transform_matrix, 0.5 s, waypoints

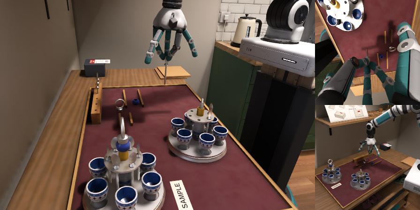R 576 -31 251, 2 -4 -100, 18 -98 5, 4, tips 0 -9 147, 100 -32 139, 7 8 147, -7 8 147, -100 -32 139. Base. Camera 937 601 431, -42 -79 -45, -89 45 4
matrix: 0.984 0.176 0.022 0.576 0.177 -0.983 -0.044 -0.031 0.014 0.047 -0.999 0.251; gripper: 0.004; thumb: 0.000 -0.009 0.147; index: 0.100 -0.032 0.139; middle: 0.007 0.008 0.147; ring: -0.007 0.008 0.147; little: -0.100 -0.032 0.139
base: 0.000 0.000 0.000

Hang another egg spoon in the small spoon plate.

matrix: 0.811 -0.583 -0.041 0.567 -0.585 -0.810 -0.047 0.083 -0.006 0.062 -0.998 0.317; gripper: 0.000; thumb: 0.000 -0.005 0.145; middle: 0.003 0.004 0.144; ring: -0.004 0.005 0.145
